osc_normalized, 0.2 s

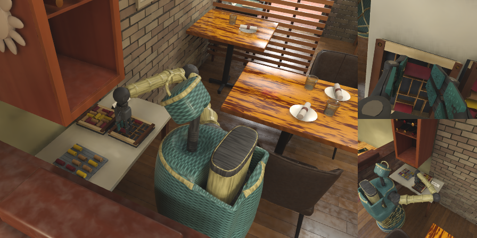R 566 -134 85, 0 0 -100, 100 10 0, 48. Base. Camera -338 755 1202, 40 -66 -64, -83 -55 5

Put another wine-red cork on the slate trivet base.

[0.001, 0.001, -0.026, 0.000, 0.000, 0.000, 0.30, 0.000, 0.000, 0.000]
